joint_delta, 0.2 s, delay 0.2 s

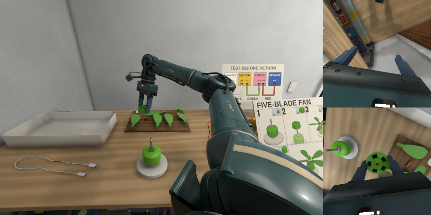R joints 125 69 -113 73 -70 99 -66, 463 -478 176, 6 21 -98, 94 -33 -1, 59. L joints 138 29 -119 76 -50 98 -141, 485 191 287, 0 0 -100, 0 100 0, 110. Torso joints 264. Base. Head -55 24. Camera 82 -76 426, 52 -75 -41, -82 -57 0

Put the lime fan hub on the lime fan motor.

R506515522623534586166490 L500501500502500499501500 B500500500 E501500
